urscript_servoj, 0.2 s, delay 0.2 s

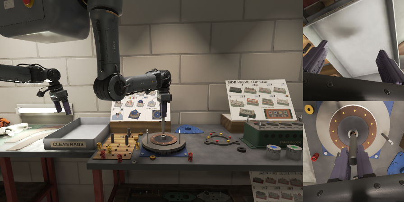R joints -6 -1 14 105 4 -99 39, 383 -338 181, 0 0 -100, 84 54 1, 17. L joints -47 11 -11 136 1 -77 -2, 203 199 207, 19 -6 -98, 28 96 0, 94. Torso joints 671. Base. Camera -474 -597 419, 92 35 -18, 35 -94 -2
servoj([-0.1110, -0.0209, 0.2415, 1.8354, 0.0724, -1.7192, 0.6882]) # right
rq_move(208) # right
servoj([-0.8210, 0.1863, -0.1852, 2.3714, 0.0161, -1.3366, -0.0343]) # left
rq_move(0) # left
set_torso([0.671])
set_base([0.000, 0.000, 0.0000])

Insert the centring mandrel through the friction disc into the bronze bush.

servoj([-0.1096, -0.0254, 0.2450, 1.7783, 0.0730, -1.6624, 0.6820]) # right
rq_move(255) # right
